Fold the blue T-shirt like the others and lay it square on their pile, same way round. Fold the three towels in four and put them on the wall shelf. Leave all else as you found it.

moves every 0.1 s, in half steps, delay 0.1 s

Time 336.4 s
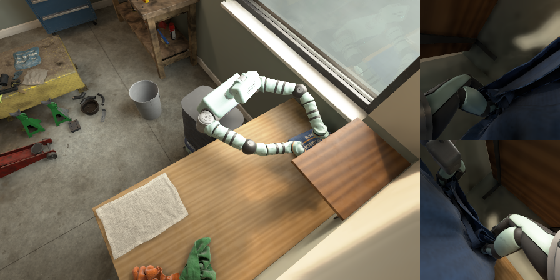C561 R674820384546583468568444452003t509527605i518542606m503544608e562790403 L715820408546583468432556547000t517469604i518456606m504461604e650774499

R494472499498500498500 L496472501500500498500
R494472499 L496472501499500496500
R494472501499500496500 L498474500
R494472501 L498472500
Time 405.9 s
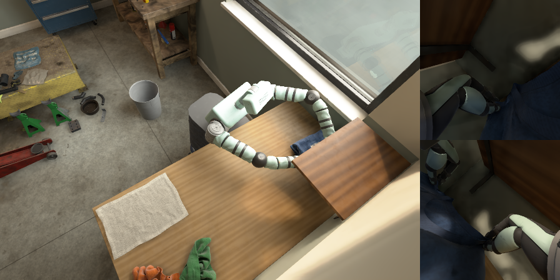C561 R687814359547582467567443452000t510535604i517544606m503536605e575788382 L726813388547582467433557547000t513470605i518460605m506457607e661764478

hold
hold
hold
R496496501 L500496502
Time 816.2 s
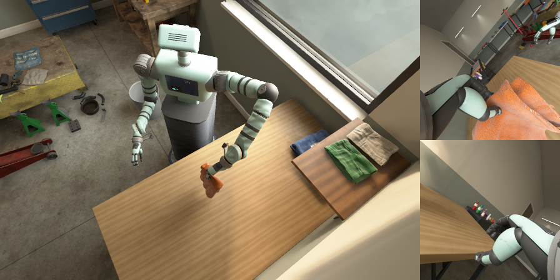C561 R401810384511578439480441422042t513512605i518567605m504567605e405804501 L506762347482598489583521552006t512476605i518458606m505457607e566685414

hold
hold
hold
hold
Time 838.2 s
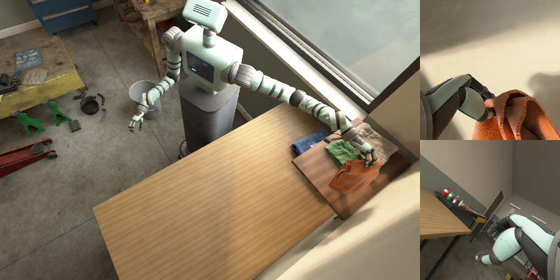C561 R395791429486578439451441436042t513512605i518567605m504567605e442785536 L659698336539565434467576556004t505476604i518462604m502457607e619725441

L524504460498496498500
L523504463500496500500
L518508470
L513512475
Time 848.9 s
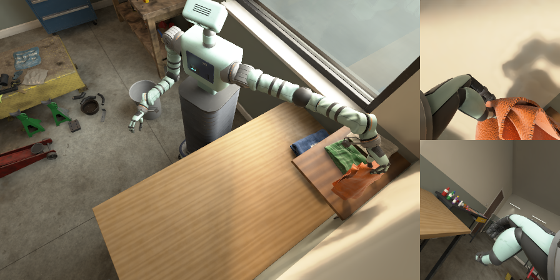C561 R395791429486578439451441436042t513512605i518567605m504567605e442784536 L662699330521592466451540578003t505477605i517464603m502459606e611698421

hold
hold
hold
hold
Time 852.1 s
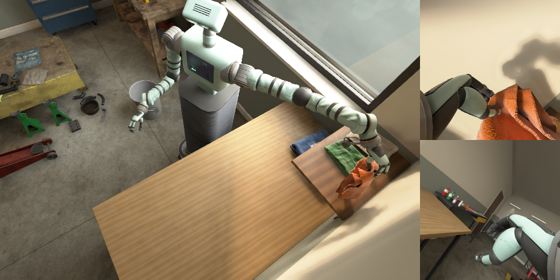C561 R395791429486578439451441436042t513512605i518567605m504567605e442784536 L662699330521592467451540578010t513476606i518446608m504461599e611698421

Li501494500
Li501494500
Li500494500
Li500494500
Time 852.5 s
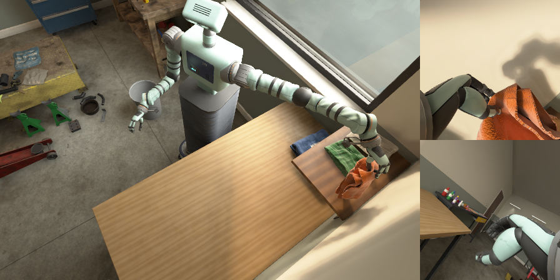C561 R395791429486578439451441436042t513512605i518567605m504567605e442784536 L662699330521592467451540578012t513476606i518442608m504461599e611698421

Li500494500
hold
hold
hold
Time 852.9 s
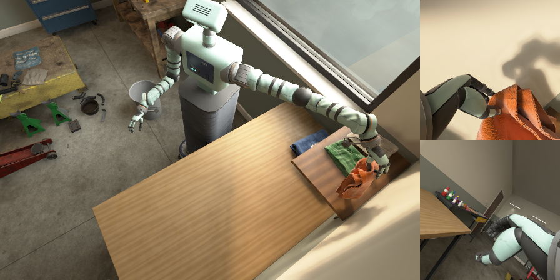C561 R395791429486578439451441436042t513512605i518567605m504567605e442784536 L662699330521592467451539578013t513476606i518440609m504461599e611698421

hold
hold
hold
hold
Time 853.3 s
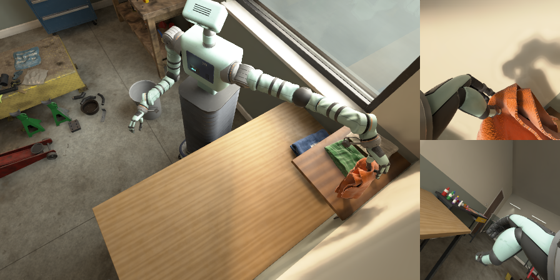C561 R395791429486578439451441436042t513512605i518567605m504567605e442784536 L662699330521592467451540578013t513476606i518439609m504461599e611698421

hold
hold
hold
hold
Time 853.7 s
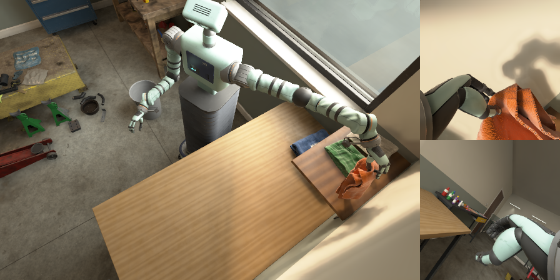C561 R395791429486578439451441436042t513512605i518567605m504567605e442784536 L662699330521592467451539578013t513476606i518439609m504461599e611698421

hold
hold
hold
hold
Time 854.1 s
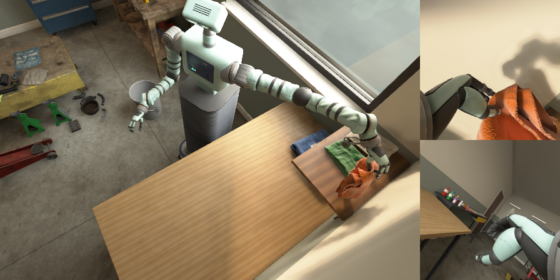C561 R395791429486578439451441436042t513512605i518567605m504567605e442784536 L662699330521592467451540578013t513476606i518439609m504461599e611698421

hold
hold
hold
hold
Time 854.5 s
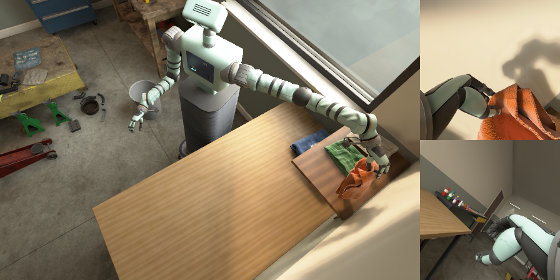C561 R395791429486578439451441436042t513512605i518567605m504567605e442784536 L662699330521592467451539578013t513476606i518439609m504461599e611698421

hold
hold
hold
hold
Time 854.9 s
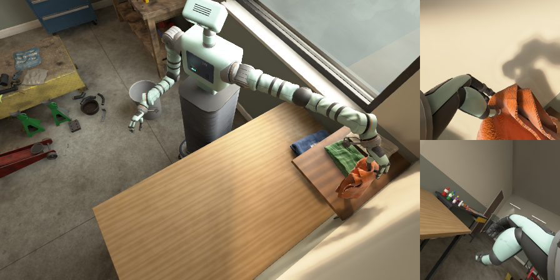C561 R395791429486578439451441436042t513512605i518567605m504567605e442784536 L662699330521592467451540578013t513476606i518439609m504461599e611698421

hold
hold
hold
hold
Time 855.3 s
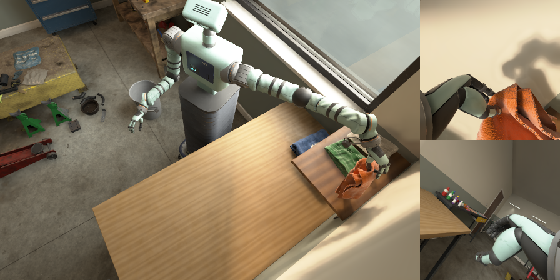C561 R395791429486578439451441436042t513512605i518567605m504567605e442784536 L662699330521592467451540578013t513476606i518439609m504461599e611698421

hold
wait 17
Li500494500
Li500506499
hold
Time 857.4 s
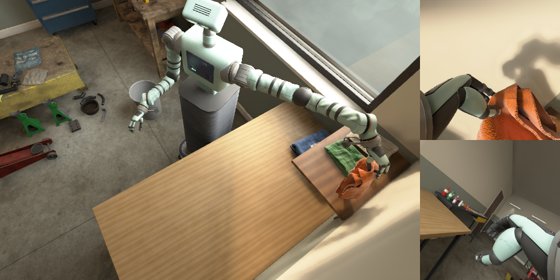C561 R395791429486578439451441436042t513512605i518567605m504567605e442784536 L662699330521592467451539578013t513476606i518439609m504461599e611698421

Li500507499
hold
hold
hold
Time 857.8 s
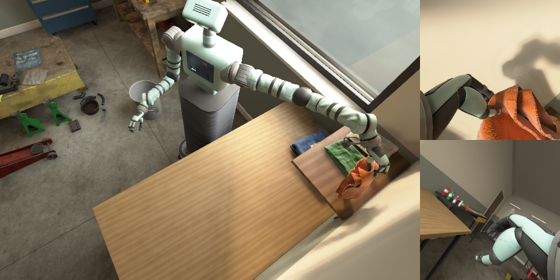C561 R395791429486578439451441436042t513512605i518567605m504567605e442784536 L662699330521592467451540578008t513476606i518450607m504461599e611698421

Li501496501
hold
hold
Li500499500
L497496505
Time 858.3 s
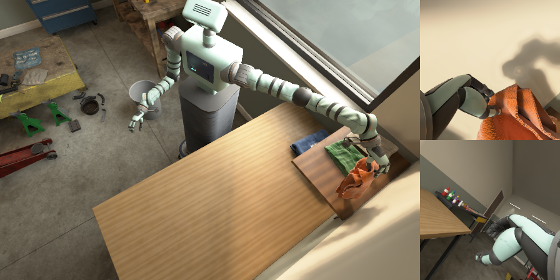C561 R395791429486578439451441436042t513512605i518567605m504567605e442784536 L662699330521592467451540578010t513476606i519446608m504461599e611698421

L491496514505500503500
L483496526511502506500
L480494531514502507500
L478496531512500510500
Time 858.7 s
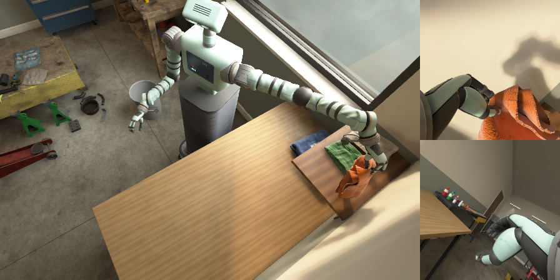C561 R395791429486578439451441436042t513512605i518567605m504567605e442784536 L660699333518594471451534580008t513476606i518449608m504461598e612699422

L478496531512500510500
L480496531514502507500
L480496531514502507500
L480496531514502507500
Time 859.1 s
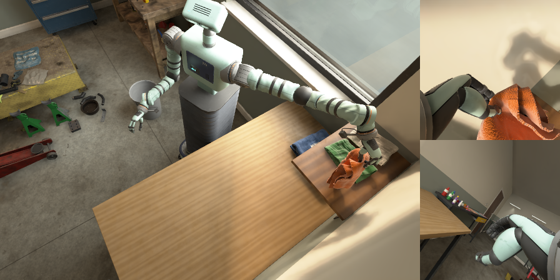C561 R395791429486578439451441436042t513512605i518567605m504567605e442784536 L656699339513597479450524583008t513476606i518449608m504461598e613700424

L480496531514500509500
L477496529514500509500
L477498529516502509500
L479498529516502509500
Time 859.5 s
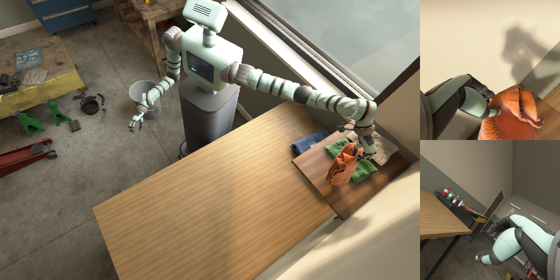C561 R395791429486578439451441436042t513512605i518567605m504567605e442784536 L651699347505599491449511585008t513476606i518449608m504462598e613700425

L479498529516502509500e499490506
L480498531516500509500
L480498531517500511500
L479498529514502509500
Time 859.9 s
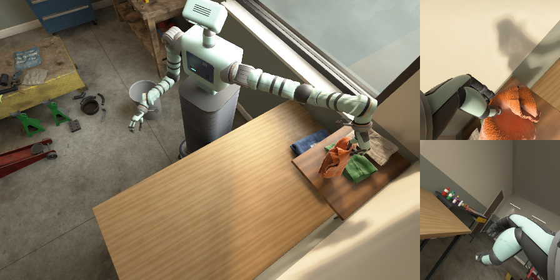C561 R395791429486578439451441436042t513512605i518567605m504567605e442785536 L647700353499600503449497586007t513476606i518449608m504462598e614698426

L488498519509502506500
hold
L496496503
hold
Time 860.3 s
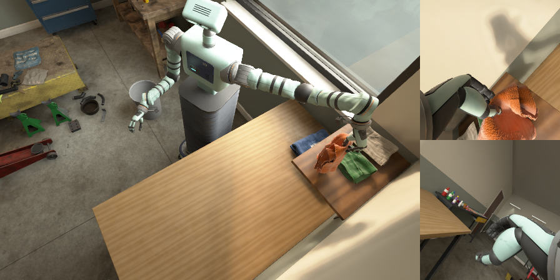C561 R395791429486578439451441436042t513512605i518567605m504567605e442785536 L645700356495599509451490586007t513476606i518449608m504462597e614697427

hold
hold
hold
hold
